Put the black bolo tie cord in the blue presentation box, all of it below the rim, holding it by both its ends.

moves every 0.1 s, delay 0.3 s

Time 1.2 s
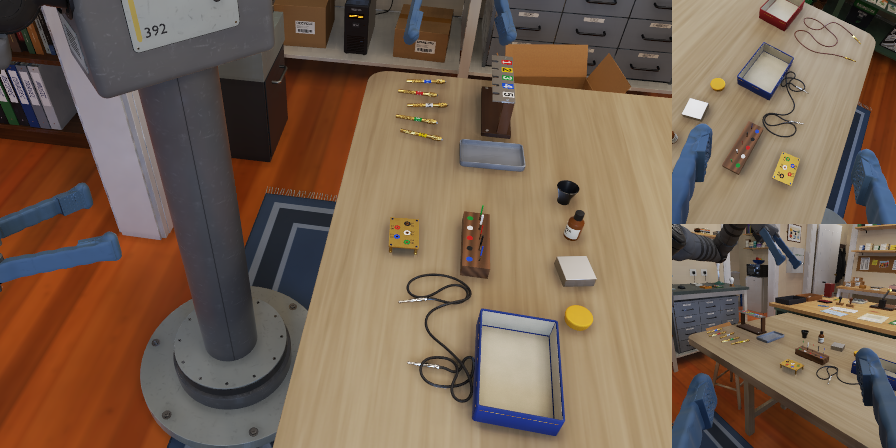C544 R432625377585507552552479417124e340657410 L544602440503573432401493487124e568592555

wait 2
L498500499500501500500
L494501496499503501500
L490501493498505502500e500502499
L486501491497507504500e500501500
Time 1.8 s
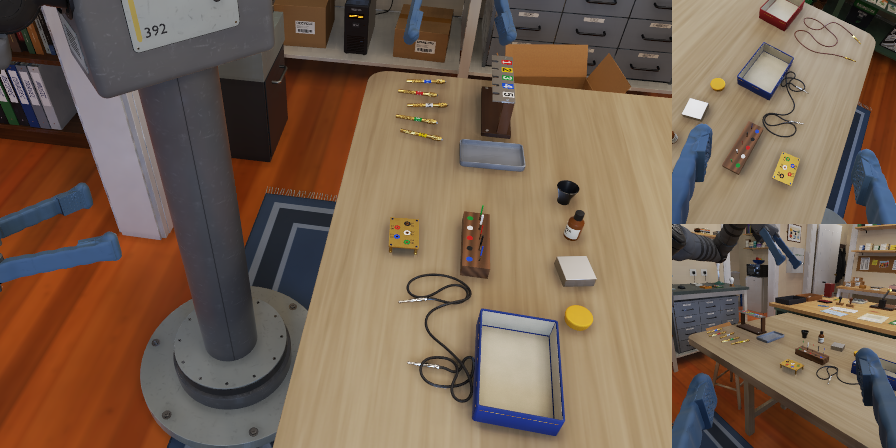C544 R432625377585507552552479417124e340657410 L544602440503573432401493487124e568592555

L482501488496508505500e500502499
L477501486494510506500e501505497
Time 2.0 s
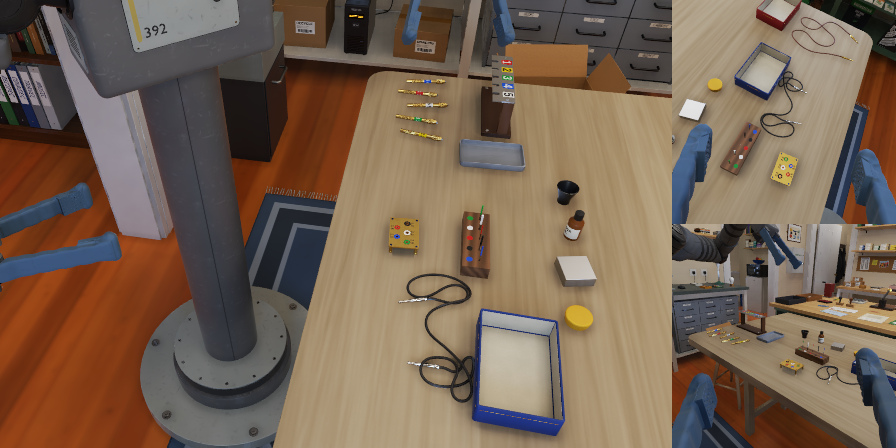C544 R432625377585507552552479417124e340657410 L543603440501573431401492489124e569593554

L472499483493512507500e501507496
L468497482491513509500e501508495
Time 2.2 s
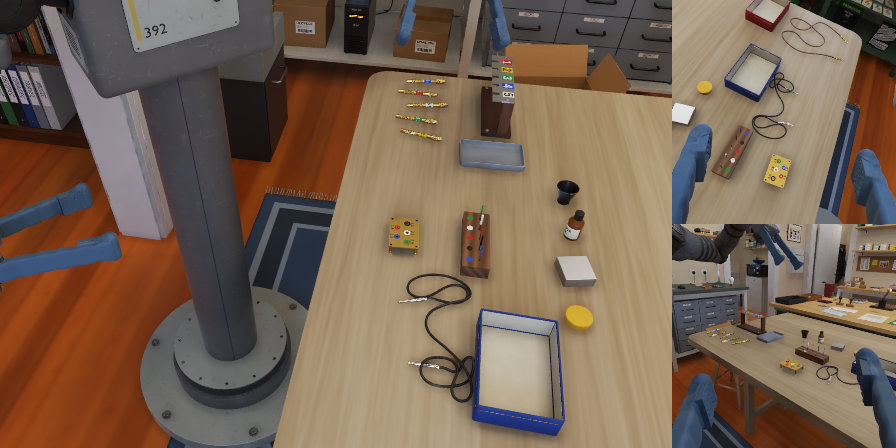C544 R432625377585507552552479417124e340657410 L541603438497572430401490494124e569593554

L465494480490514511500e502508495
L462492480488514513500e501509494
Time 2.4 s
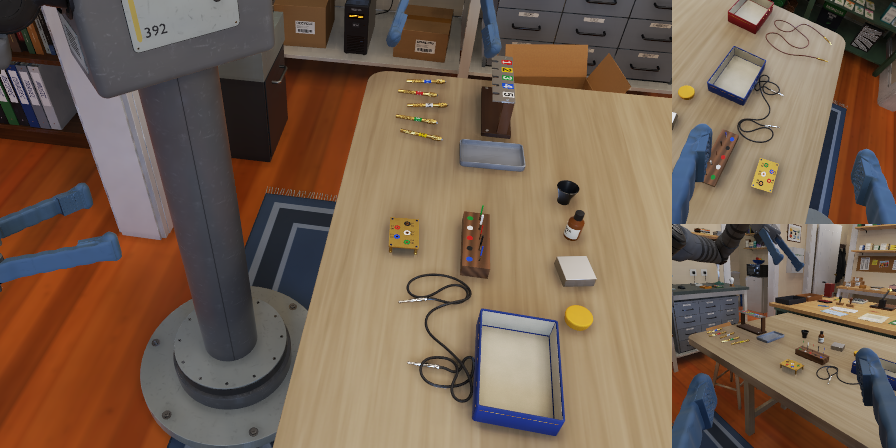C544 R432625377585507552552479417124e340657410 L537603436490569428401486500124e569594553

L461487479486514514500e501510494
L460483479484513516500e501511494
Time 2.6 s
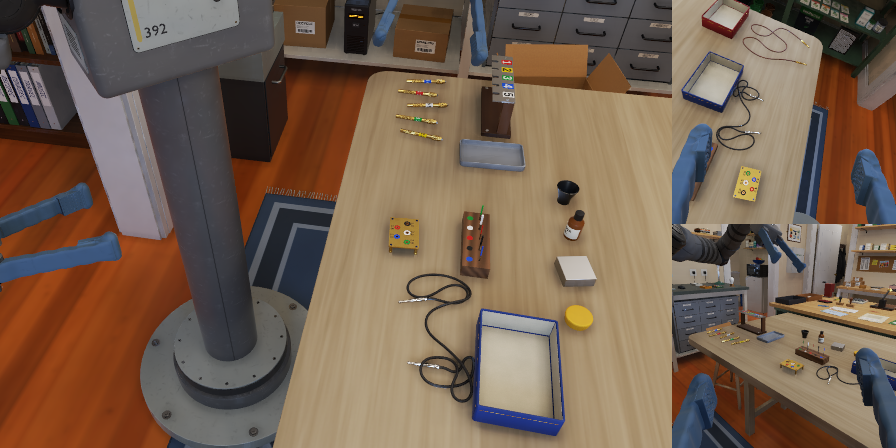C544 R432625377585507552552479417124e340657410 L531603433481565426402481509124e569595553

L461478479483512519500e501512493
L465474480482510521500e501512492
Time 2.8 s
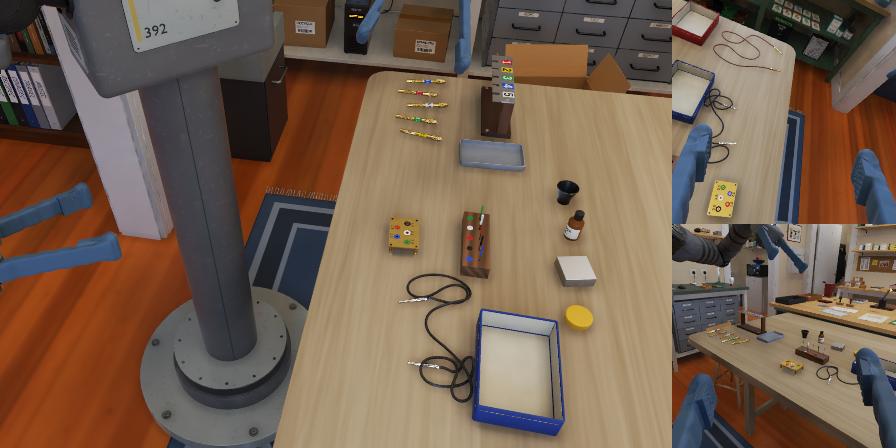C544 R432625377585507552552479417124e340657410 L524601429470558424405475518124e569597551

L470470480482507523500e501513492
L478467479481504525500e501514491
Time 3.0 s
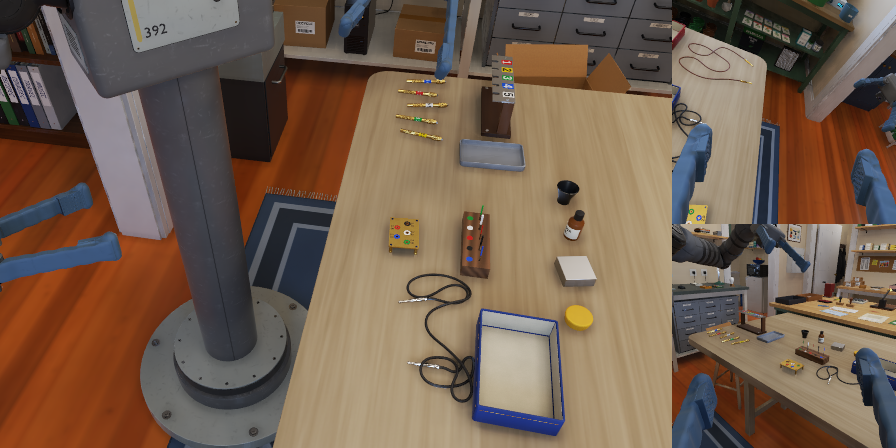C544 R432625377585507552552479417124e340657410 L517598426459547422409468528124e570599550

L486465479481501526500e501515490
L497465478482497527500e500515490
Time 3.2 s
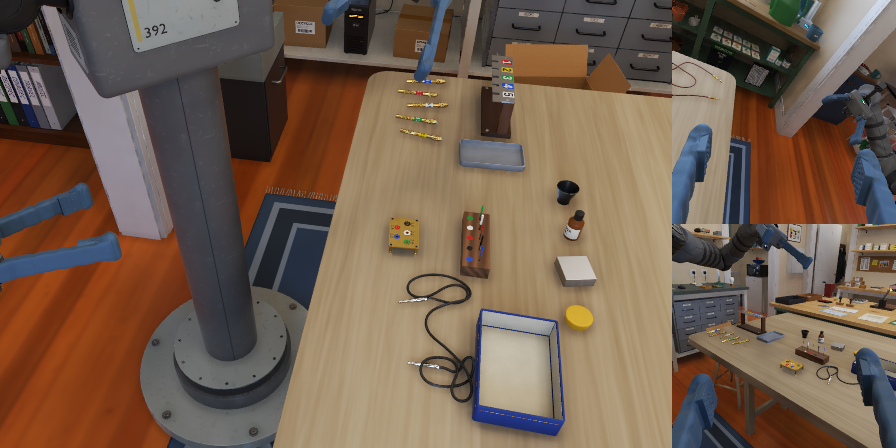C544 R432625377585507552552479417124e340657410 L511594422449534421416461537124e570601548

L507468477483493528500e500516489
L519473475485489528500e500517488
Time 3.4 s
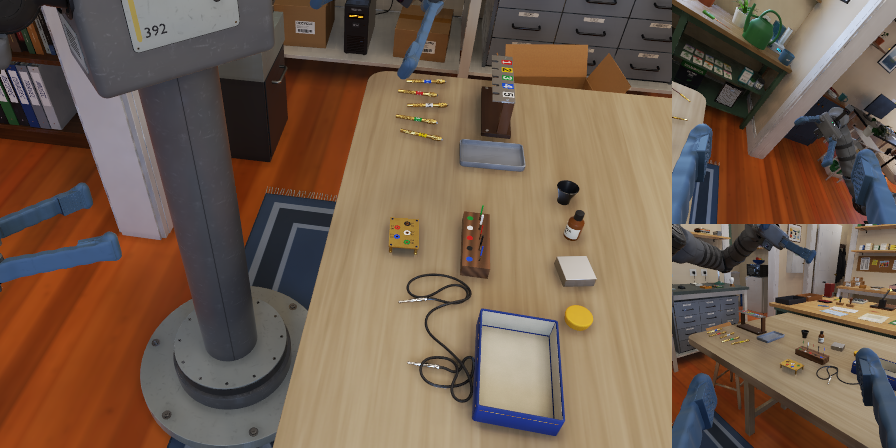C544 R432625377585507552552479417124e340657410 L507588419444517419423453543124e570603547

L529480474487485528500e500518486
L539488472490482527500e500518485
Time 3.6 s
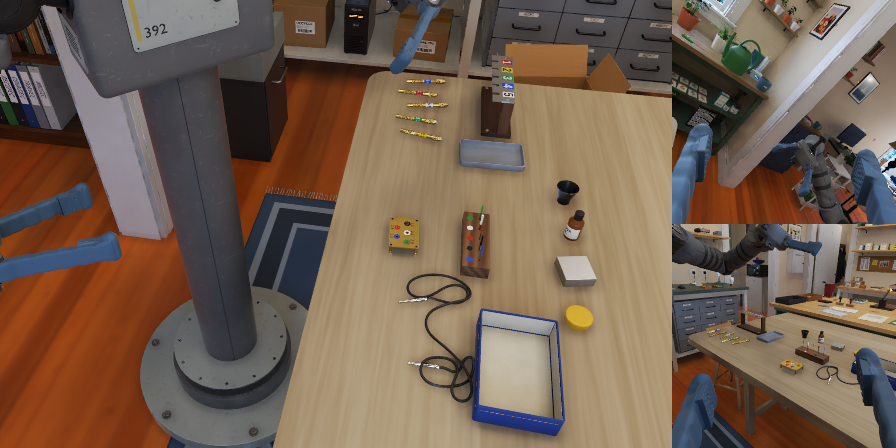C544 R432625377585507552552479417124e340657410 L507582415444500417431446547124e570605545

L548499471493478525500e500518483
L553510470497475522500e499518481
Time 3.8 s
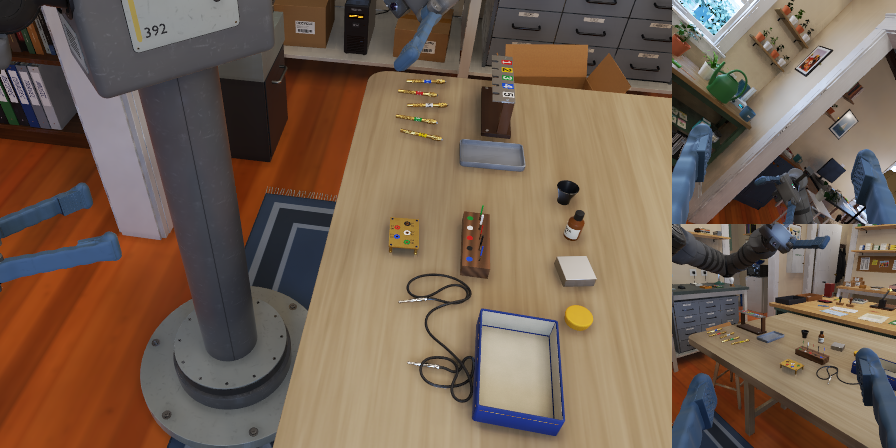C544 R432625377585507552552479417124e340657410 L510577411450484415437439548124e571608543

L555523471501472519500e499518479
L554536471507471516500e499518475
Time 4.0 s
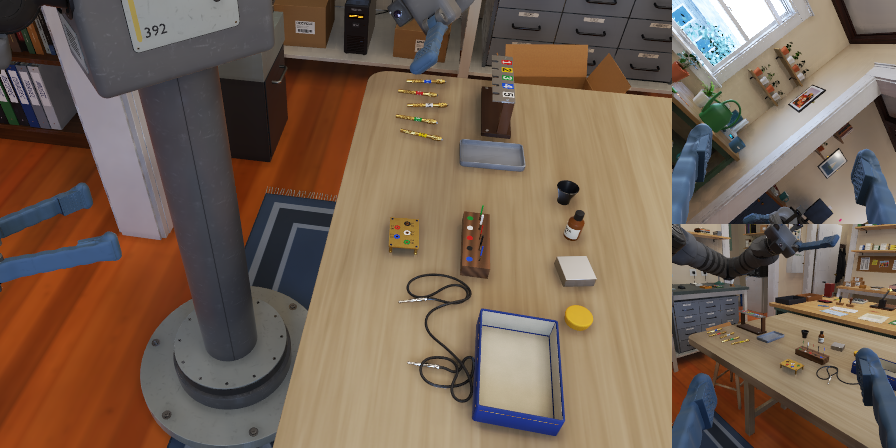C544 R432625377585507552552479417124e340657410 L517575406463472411443432545124e570611540

L550548472512471512500
L543560474518472508500
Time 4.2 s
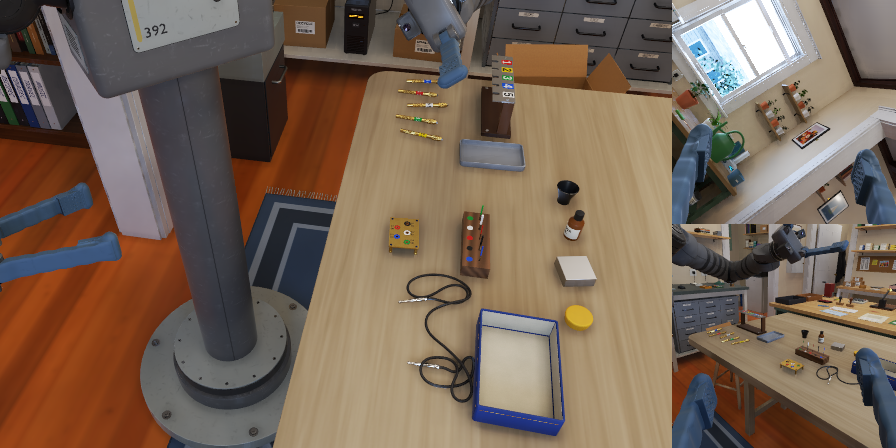C544 R432625377585507552552479417124e340657410 L526577401480466408446425539124e570614537

L534569478523474503500
L524575482528478499500
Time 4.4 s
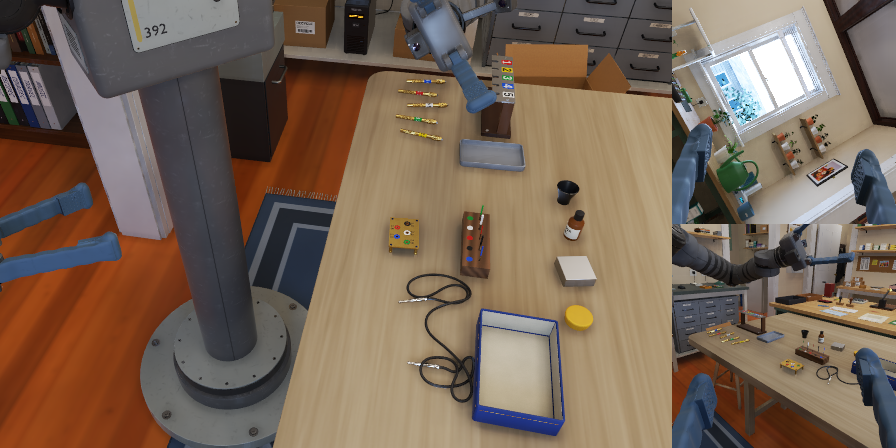C544 R432625377585507552552479417124e340657410 L535583396499469405448419527124e570617533

L515577487531482496500
L506578493534486494500
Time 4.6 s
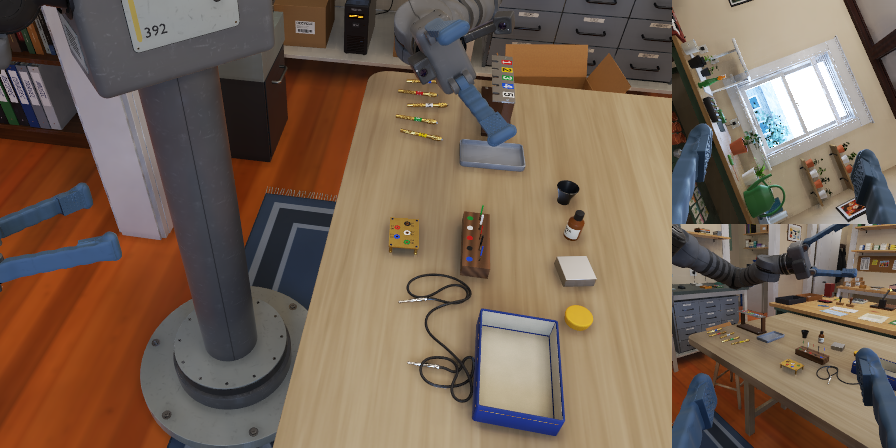C544 R432625377585507552552479417124e340657410 L542594391516480403449415509124e570620529

L498576499536490491500
L492572504536494489500
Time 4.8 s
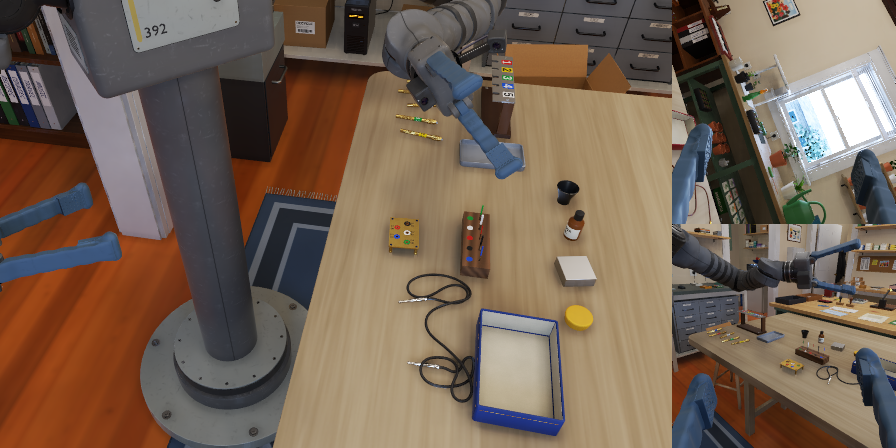C544 R432625377585507552552479417124e340657410 L546607388528495404448415489124e569623523

L488566509536498488500
L487559512535500488500
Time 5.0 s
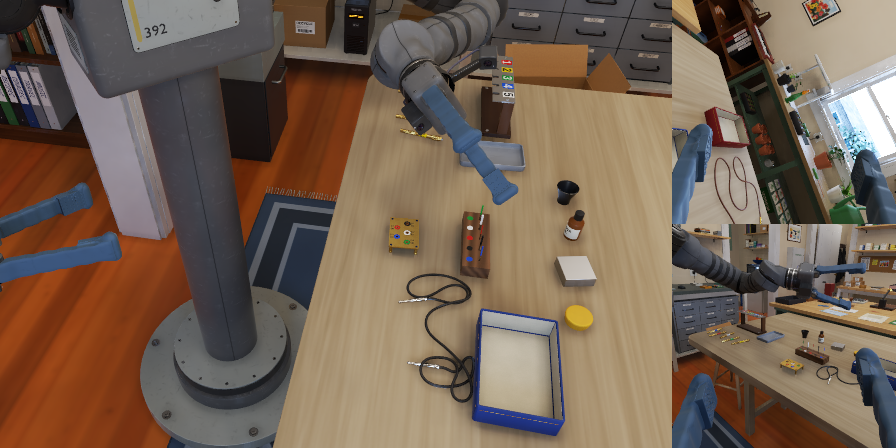C544 R432625377585507552552479417124e340657410 L547620387536513407447422469124e569625518

L486552514533503487500
L486545515531505487500
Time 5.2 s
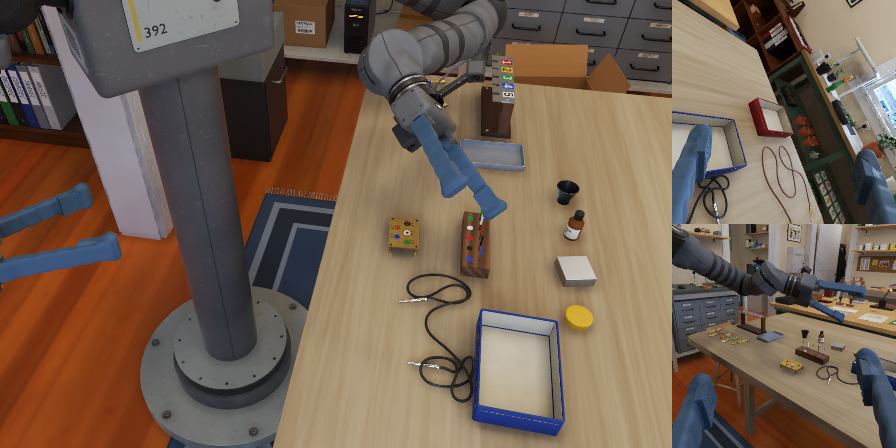C544 R432625377585507552552479417124e340657410 L546632388540529413443434451124e568626513

L486537515528506488500
L487531515525507489500
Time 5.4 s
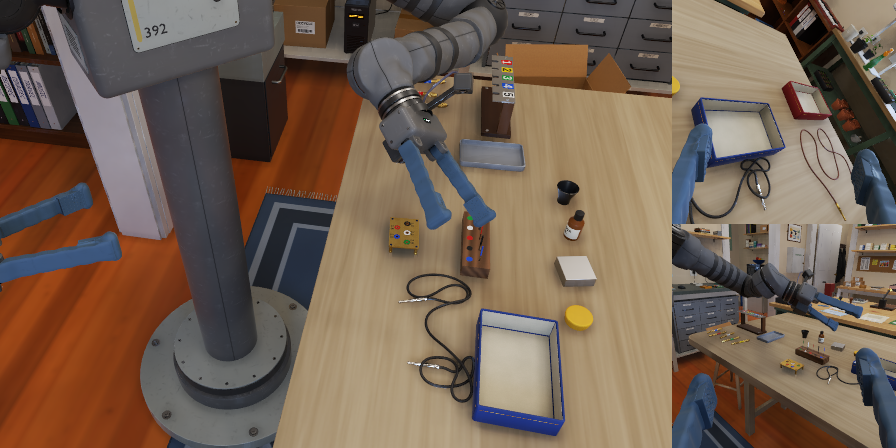C544 R432625377585507552552479417124e340657410 L544642390543543420438450440124e567627508

L489525513521507490500
L491520512518506492500
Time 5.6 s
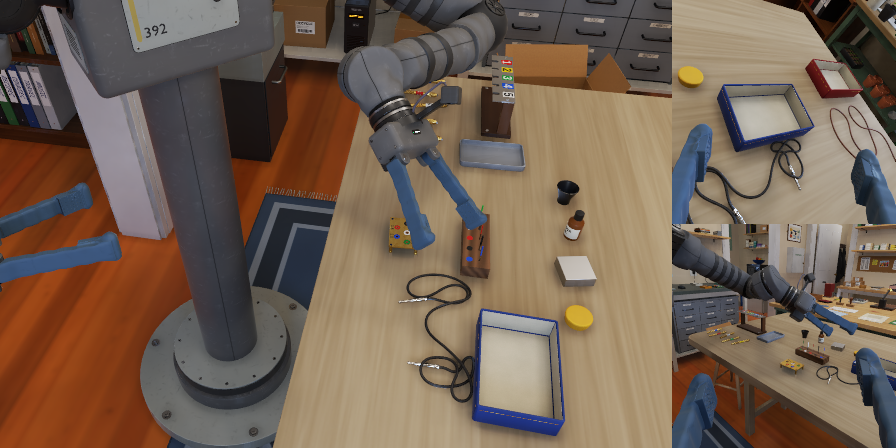C544 R432625377585507552552479417124e340657410 L541650392544553427432466435124e566628504

L493515510514505493500
L495510507511504495500
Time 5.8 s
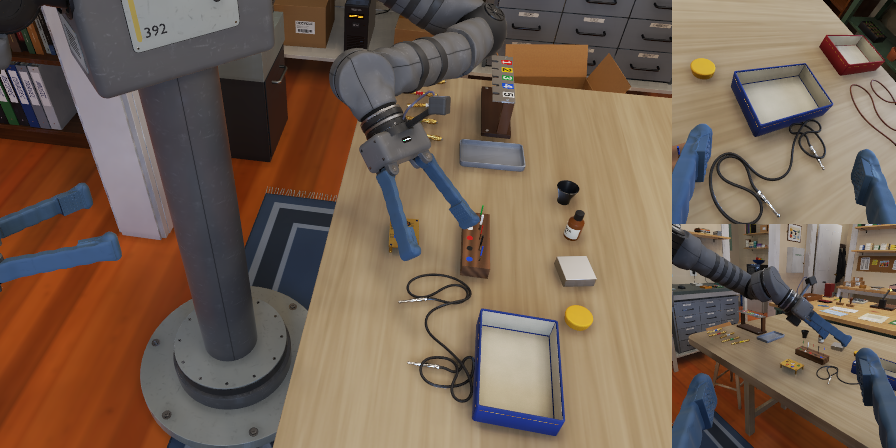C544 R432625377585507552552479417124e340657410 L539655395545560434428481434124e565628500

L497507505508503496500
hold
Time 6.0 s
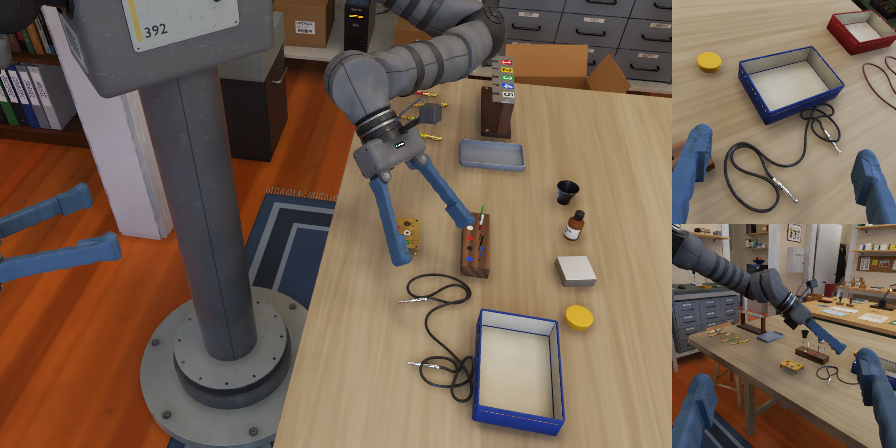C544 R432625377585507552552479417124e340657410 L537658397546564438425491435124e565629498

hold
hold
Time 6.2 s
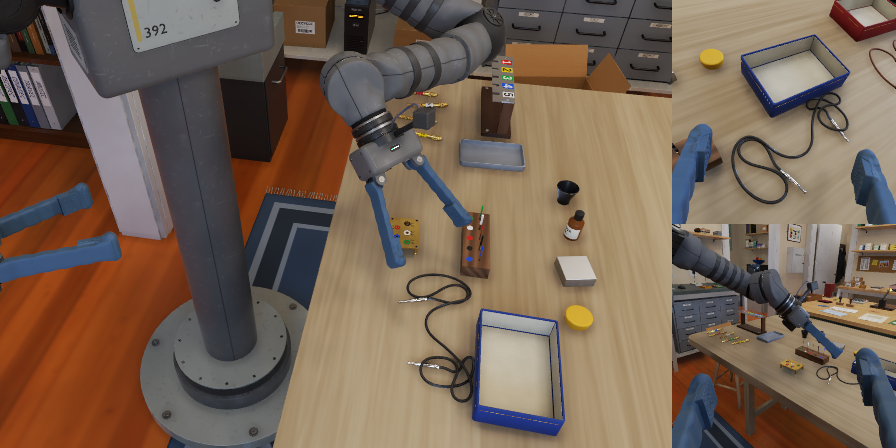C544 R432625377585507552552479417124e340657410 L537660398546566441423498437124e564629496

R501500500500500500491 L500500500500500500491
R506502499500501501500
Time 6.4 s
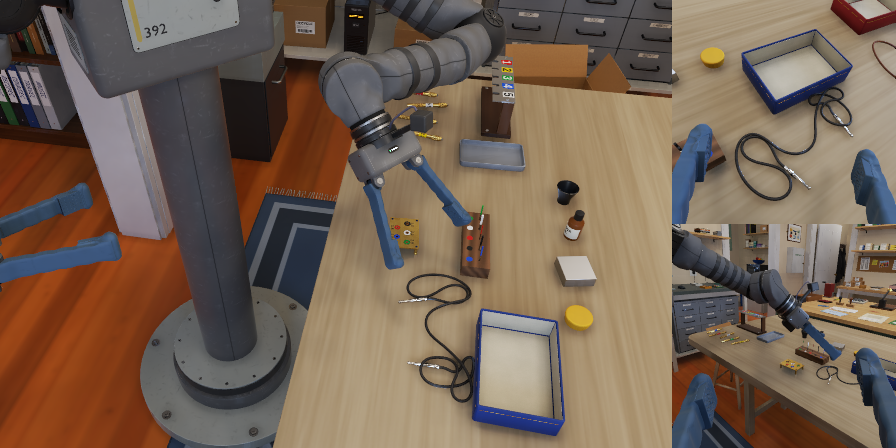C544 R432625377585507552552479417124e340657410 L536661399547567442422500437124e564629495

R513505498500502502482 L500501500500500500482
R525510497500504504500 L500502500
R537516496500506506491 L500503500500500500491
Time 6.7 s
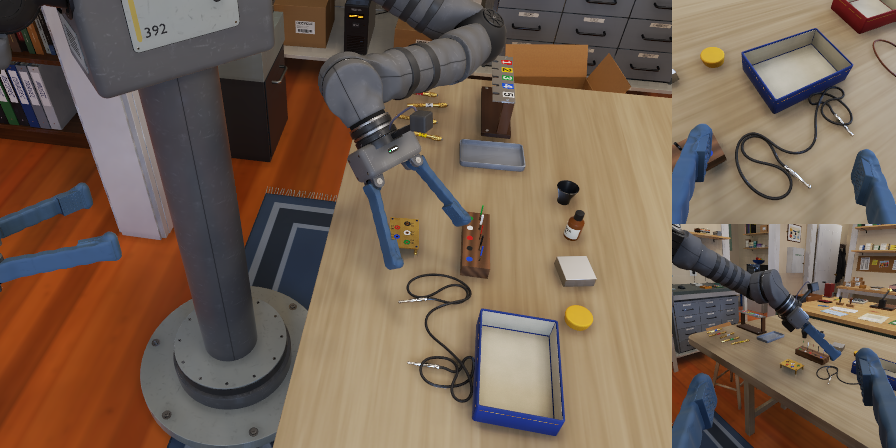C544 R432625377585507552552479417124e340657410 L536661399547567442422500437124e564629495

R550520494501509508500 L500504500
R558524493501510509490e531513497 L501504499500500500490
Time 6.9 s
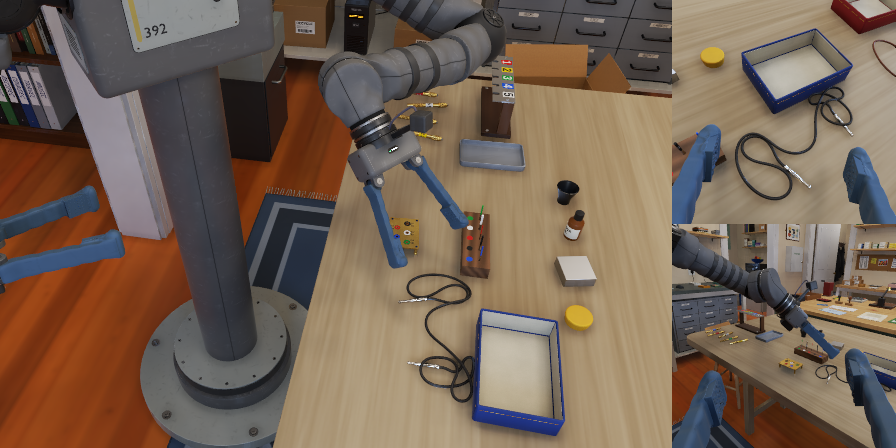C544 R433626377586508551552480417106e341657409 L536661399547567442422500437106e564629495

R562525492501511510500e536514496 L501505499
R564526492500512510491 L501505499500500501491
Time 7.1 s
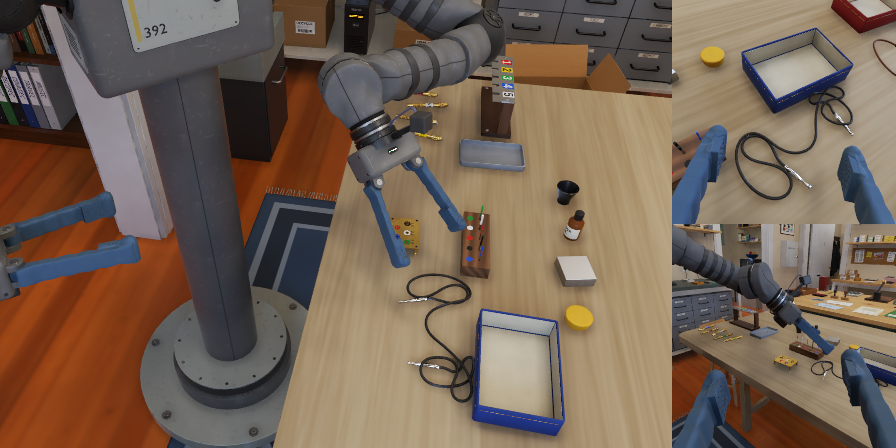C544 R439628376587510549550481415097e344658409 L536661399547567443422500437097e564629495

R564526492500512511500 L501505500
R564526492500512511491 L501504500500501500491
